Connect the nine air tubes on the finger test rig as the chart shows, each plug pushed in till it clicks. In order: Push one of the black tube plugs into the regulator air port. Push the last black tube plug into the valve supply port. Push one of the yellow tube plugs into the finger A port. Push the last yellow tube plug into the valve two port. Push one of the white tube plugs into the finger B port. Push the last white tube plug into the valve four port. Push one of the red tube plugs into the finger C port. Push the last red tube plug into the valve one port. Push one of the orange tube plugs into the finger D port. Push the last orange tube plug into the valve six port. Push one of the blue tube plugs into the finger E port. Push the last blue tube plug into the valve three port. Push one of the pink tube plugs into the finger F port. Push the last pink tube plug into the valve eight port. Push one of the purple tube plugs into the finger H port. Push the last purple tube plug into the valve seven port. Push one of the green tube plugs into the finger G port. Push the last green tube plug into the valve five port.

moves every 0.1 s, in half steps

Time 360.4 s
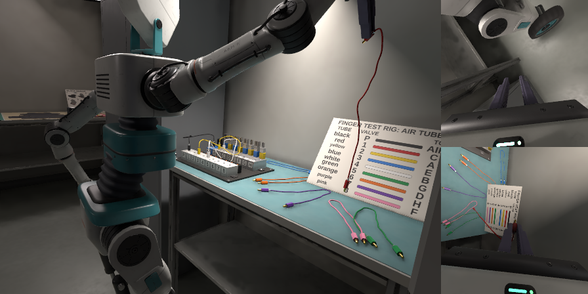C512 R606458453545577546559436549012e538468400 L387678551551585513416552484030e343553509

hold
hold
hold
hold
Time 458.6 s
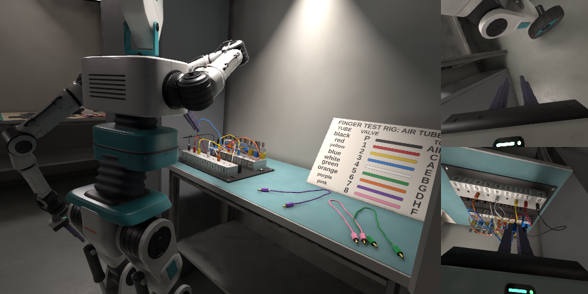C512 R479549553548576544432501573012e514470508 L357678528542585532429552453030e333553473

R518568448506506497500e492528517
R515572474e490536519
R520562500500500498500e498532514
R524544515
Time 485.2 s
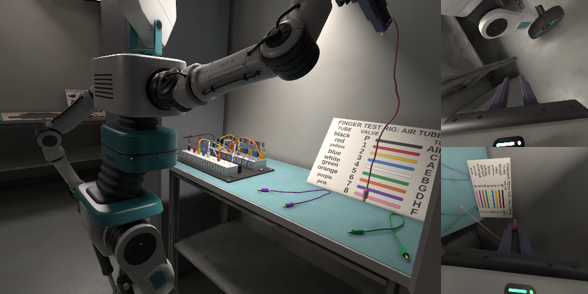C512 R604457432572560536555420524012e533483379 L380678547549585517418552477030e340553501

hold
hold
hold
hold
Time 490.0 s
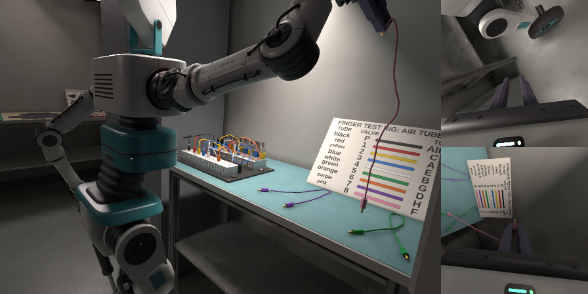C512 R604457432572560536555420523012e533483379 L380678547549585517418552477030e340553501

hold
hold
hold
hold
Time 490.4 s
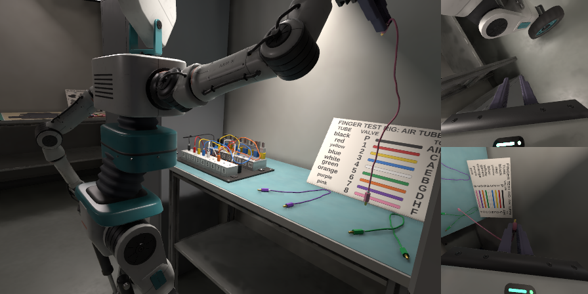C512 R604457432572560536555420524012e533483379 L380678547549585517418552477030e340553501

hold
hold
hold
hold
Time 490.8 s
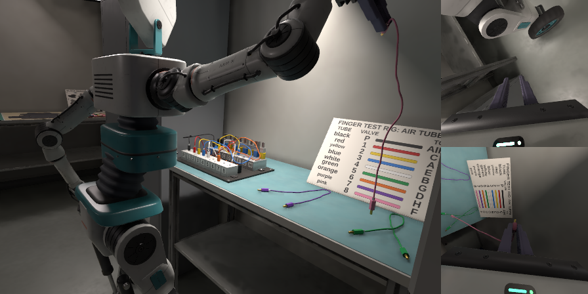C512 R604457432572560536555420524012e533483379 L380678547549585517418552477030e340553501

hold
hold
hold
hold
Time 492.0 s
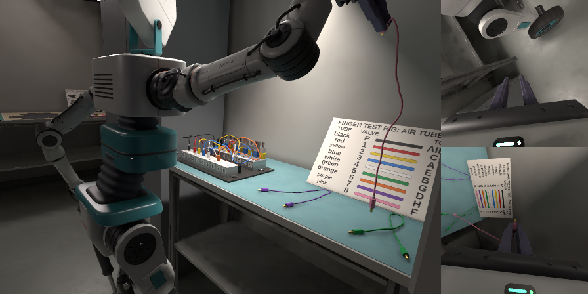C512 R604457432572560536555420524012e533483379 L380678547549585517418552477030e340553501

hold
hold
hold
hold
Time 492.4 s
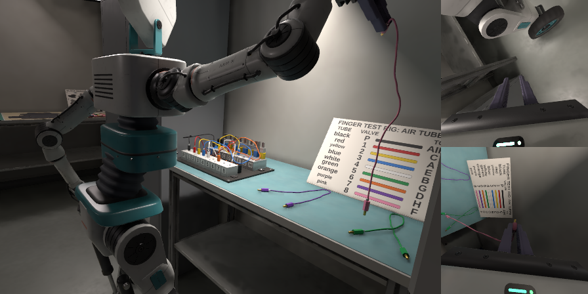C512 R604457432572560536555420523012e533483379 L380678547549585517418552477030e340553501

hold
hold
hold
hold
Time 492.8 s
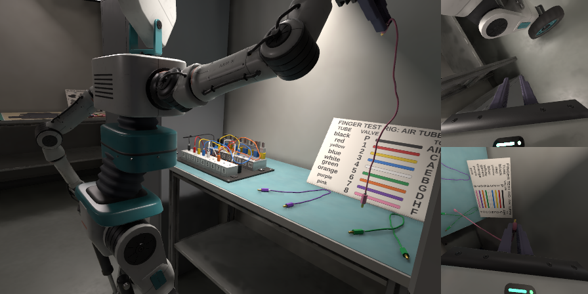C512 R604457432572560536555420524012e533483379 L380678547549585517418552477030e340553501

hold
hold
hold
hold
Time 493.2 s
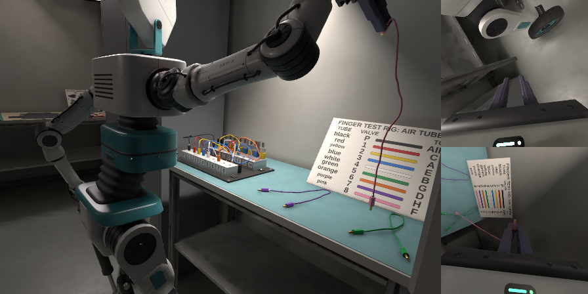C512 R604457432572560536555420524012e533483379 L380678547549585517418552477030e340553501

hold
hold
hold
hold
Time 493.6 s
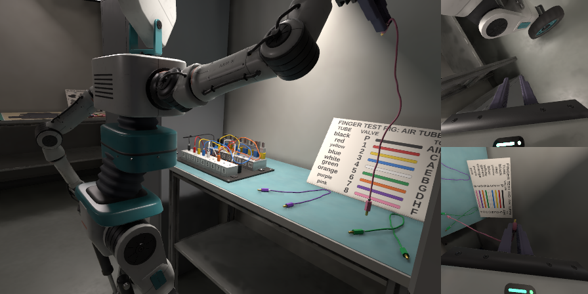C512 R604457432572560536555420523012e533483379 L380678547549585517418552477030e340553501

hold
hold
R484506534494490503500
R470512570489480505500
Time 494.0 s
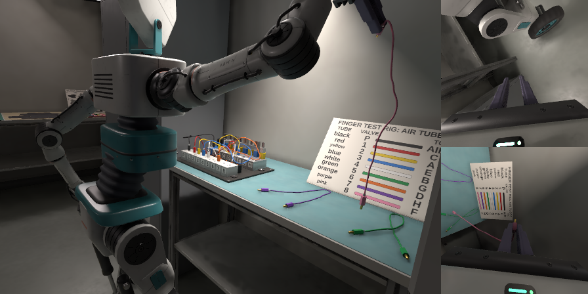C512 R602458437569562538555421529012e533482380 L380678546549585517418552477030e340553501

R463514585487478506500
R461514585487478506500
R459514585486476504500e505472524
R460514587486476504500
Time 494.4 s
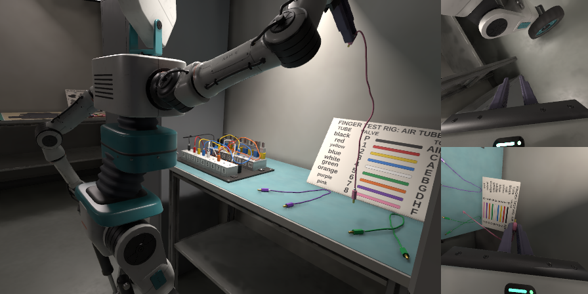C512 R593462456560568541551427546012e535476386 L380678547549585517418552477030e340553501

R458514589486478504500
R458514591486478504500
R460514593486478502500
R460514593486478502500e507466547
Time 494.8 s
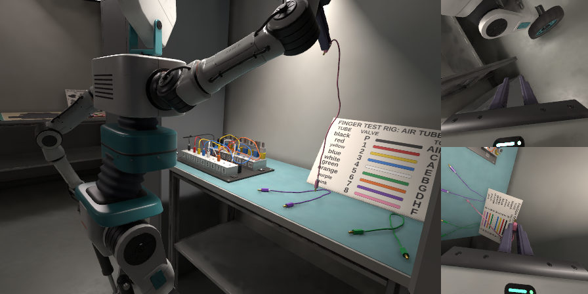C512 R584465476552574543543434562012e538470395 L380678546549585517418552477030e340553501

R460518591486476502500e505468548
R461522585486476500500e505476548
R464534575486478500500e509488539
R463548563486478500500e510496531
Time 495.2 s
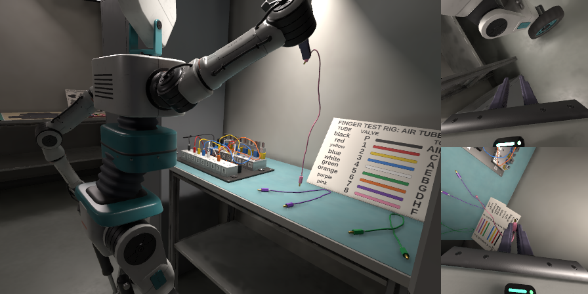C512 R575471494545579542531442576012e539464406 L380678547549585517418552477030e340553501

R459558549486478498500e510504519
R456560539486478498500e510508513
R454558536486478498500e508506513
R450554534485478496500
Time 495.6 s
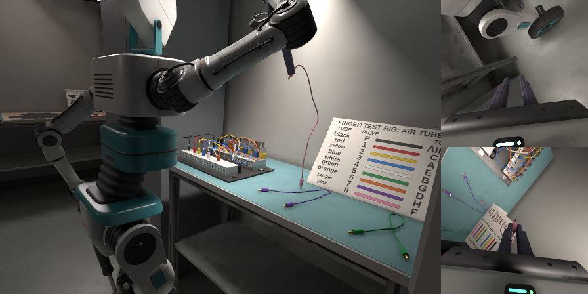C512 R565485503540583540516451586012e541465410 L380678547549585517418552477030e340553501

R446546534485478496500
R444538537487480495500
R442536537487480493500
R443536533487478493500
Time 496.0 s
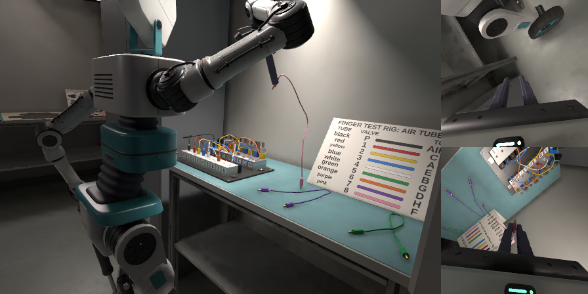C512 R553493511538585537499460592012e542463416 L380678547549585517418552477030e340553501

R456548521485476492500e500496520
R473564507483472488500e505506507
R496578496484472488500e513524494
R511586493486474487500e517534488
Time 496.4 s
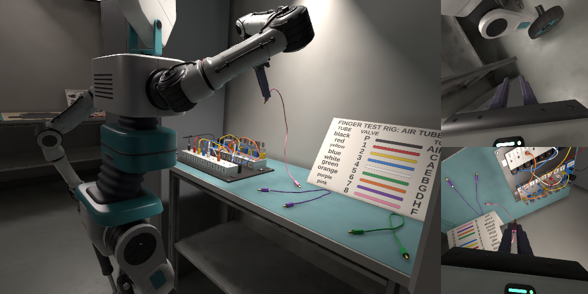C512 R549509512539585535477472593012e543465419 L380678547549585517418552477030e340553501

R504584516488476487500e516526512
R485576544488476485500e511512545
R471572562490478485500e506502568
R468566568492480487500
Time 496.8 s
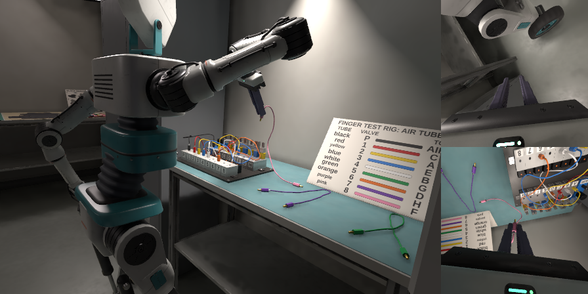C512 R545526522542584535459484590012e545469427 L380678547549585517418552477030e340553501

R468562568494480487500
R468564570494480487500
R466564572496480486500
R466564570496482484500e485514584
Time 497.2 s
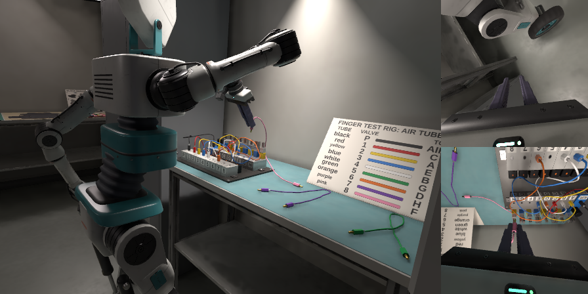C512 R537540538545581537444493583012e544471446 L380678547549585517418552477030e340553501

R468564568498482486500e481520583
R471568564499484488500e482528574
R480574551499488490500e487538562
R490578537501490494500e491542547
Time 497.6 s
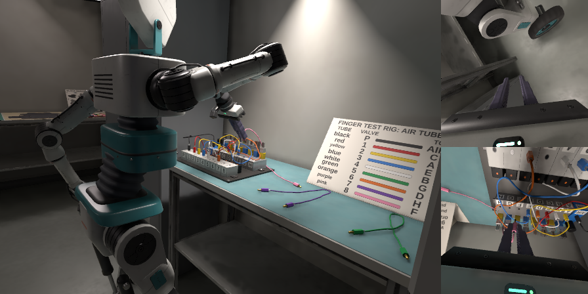C512 R532556550548578541435500576012e540477463 L380678547549585517418552477030e340553501

R501572526502494496500
R510560517
R509536511
hold
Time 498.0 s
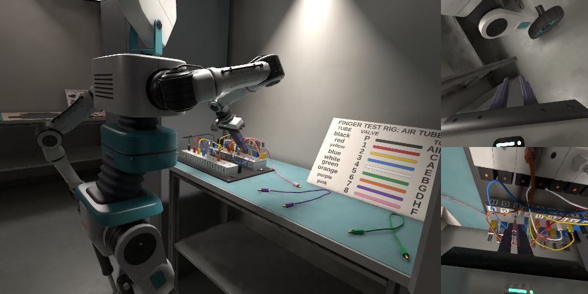C512 R533567554548577542434500575012e540485469 L380678547549585517418552477030e340553501

hold
hold
hold
R502504498
R502510498
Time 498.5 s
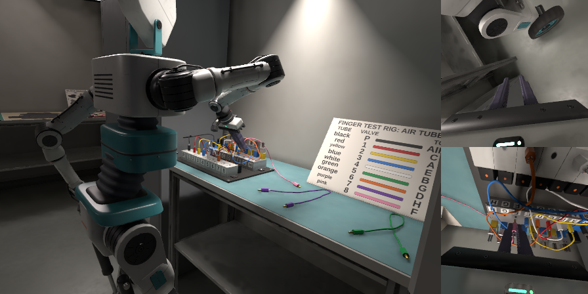C512 R533567554548577542434500575012e540485469 L380678547549585517418552477030e340553501

R500514500
R500512502
R502510502
R502506502
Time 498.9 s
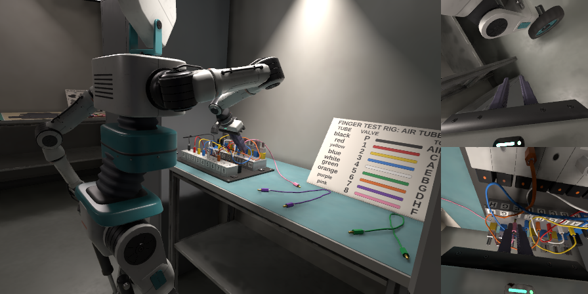C512 R533570554548577542434500575012e540487469 L380678547549585517418552477030e340553501

R502504504
R504504504
R502506502
R500506500
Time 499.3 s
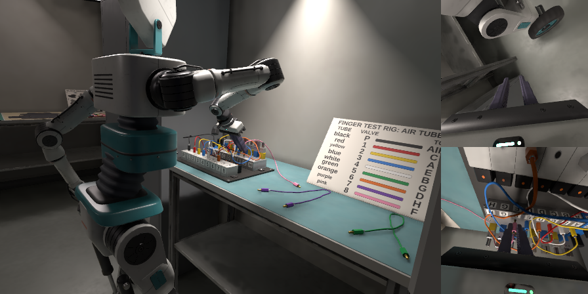C512 R534571555548577542434500575012e540488469 L380678547549585517418552477030e340553501

R500506498
R500508498
hold
hold
hold
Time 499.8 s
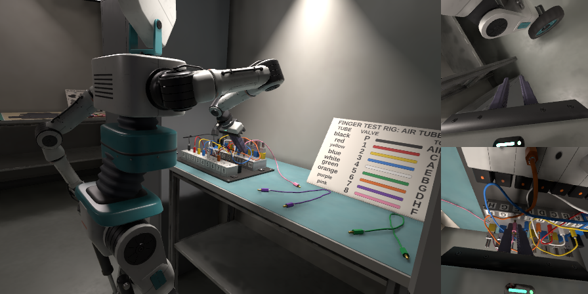C512 R534571555548576543434500575012e540489470 L380678547549585517418552477030e340553501

R500512498
R500520498e498504504
R500524498e498506504
R500526498e499512506
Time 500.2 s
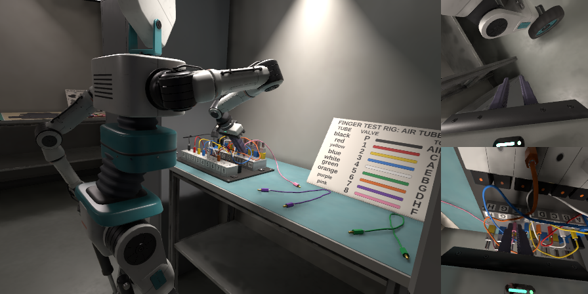C512 R534573555549576543434500575012e540489470 L380678546549585517418552477030e340553501

R500530498e500514504
R500532498e500514504
R500528496
hold
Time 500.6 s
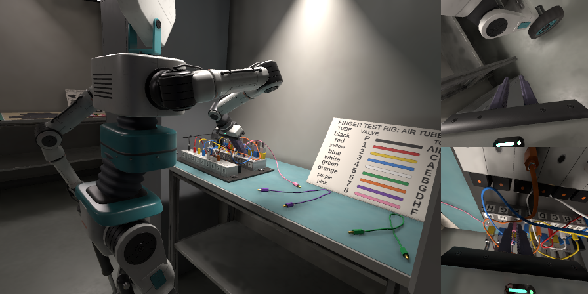C512 R534574555550575544434500575012e540490471 L380678546549585517418552477030e340553501

hold
R500518496
R500510496
R498502496
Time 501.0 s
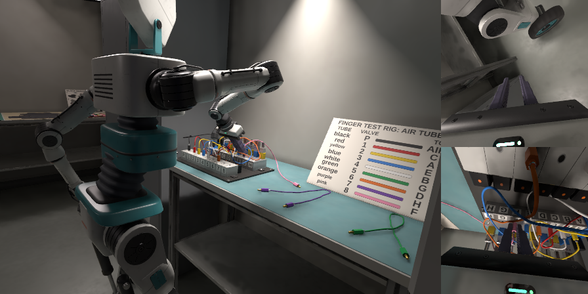C512 R534574555549576543434500575012e540490471 L380678547549585517418552477030e340553501

R500498496
R500496498
hold
hold
R500496498500500500510
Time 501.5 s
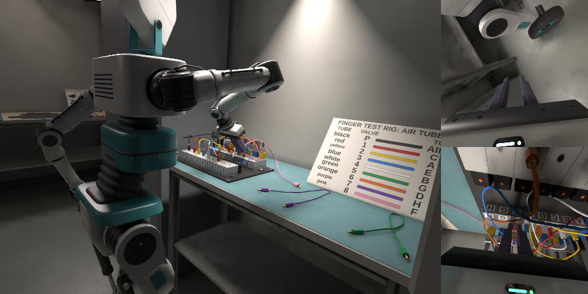C512 R534574555548577542434500575012e540490470 L380678547549585517418552477030e340553501

hold
hold
hold
hold
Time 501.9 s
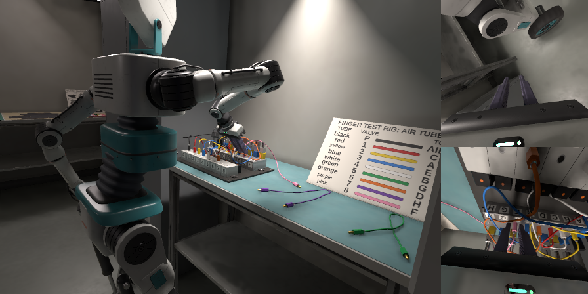C512 R534574554548577543434500575022e540489470 L380678546549585517418552477030e340553501

hold
R491486495
R480462484
R475436479500500500503e496454484
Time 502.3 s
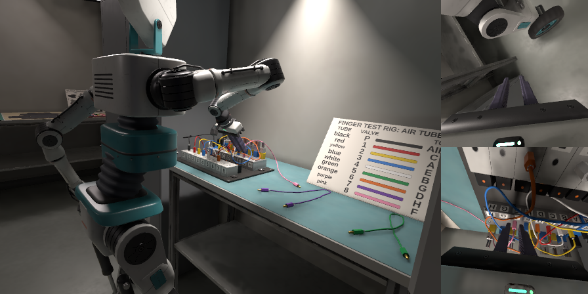C512 R532570553548577543434500575022e540487469 L380678547549585517418552477030e340553501

R477418478e496444478
R488414479496496496523e497444472
R501420478491488493500e498448466
R513440476487480489524
